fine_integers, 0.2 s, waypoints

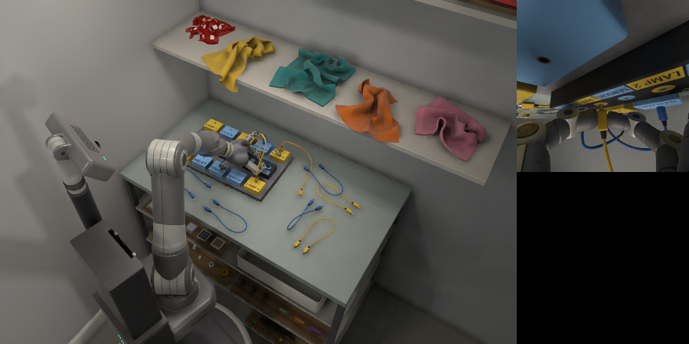R 646 210 55, 72 -30 -63, 45 89 10, 8, tips 0 -17 158, 30 122 159, 0 14 159, -30 126 156. Base. Camera -233 -691 1381, 46 48 -74, 73 -69 0
64601,21010,5484,5796,21759,-1377,771,0,-1721,15801,3034,12225,15907,0,1380,15946,-3034,12575,15590,0,0,0

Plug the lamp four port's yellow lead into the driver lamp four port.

64623,20983,5300,5934,22692,-1232,0,0,-1390,15686,3034,12725,15507,0,683,15633,-3034,12565,15600,2,1,-2
